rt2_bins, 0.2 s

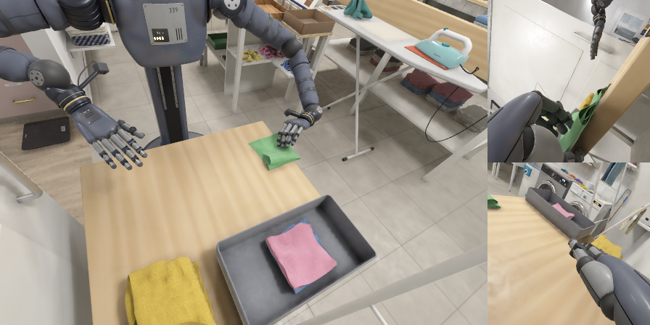R 440 -216 904, 12 24 -96, 91 37 21, 30, tips 55 104 74, 27 144 97, 5 153 102, -18 145 97, -40 123 85. L 513 284 806, 53 -65 -55, 0 64 -77, 28, tips 15 -25 125, 21 -67 126, 4 -69 125, -13 -69 121, -28 -70 109. Base. Camera 926 -158 1389, -52 36 -77, 44 89 12

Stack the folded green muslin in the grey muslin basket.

0 128 128 128 128 128 128 177 128 128 128 128 128 128 128 128 128 128 128 128 128 128 128 128 129 131 128 128 128 188 128 128 128 128 131 128 128 130 128 128 130 128 128 131 128 128 128 128
